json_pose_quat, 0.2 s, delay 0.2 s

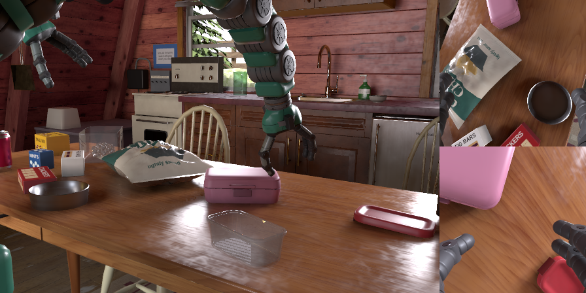R 769 -453 116, 35 -10 -93, 66 -67 32, 86, tips 0 -52 145, 12 52 146, -12 52 146. L 582 53 327, 37 -44 -82, -93 -12 -35, 126, tips 0 75 145, 12 -74 147, -12 -74 147. Camera -184 -720 321, 89 42 -17, 43 -90 1
{"right": {"position": [0.769, -0.453, 0.116], "rotation": [0.118, 0.904, 0.386, 0.143], "gripper": 0.086, "thumb": [0.000, -0.052, 0.145], "index": [0.012, 0.052, 0.146], "middle": [-0.012, 0.052, 0.146]}, "left": {"position": [0.582, 0.053, 0.327], "rotation": [0.032, 0.687, -0.661, 0.299], "gripper": 0.126, "thumb": [0.000, 0.075, 0.145], "index": [0.012, -0.074, 0.147], "middle": [-0.012, -0.074, 0.147]}}

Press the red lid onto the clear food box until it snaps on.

{"right": {"position": [0.766, -0.521, 0.115], "rotation": [0.145, 0.867, 0.467, 0.097], "gripper": 0.109, "thumb": [0.000, -0.064, 0.146], "index": [0.012, 0.062, 0.147], "middle": [-0.012, 0.062, 0.147]}}
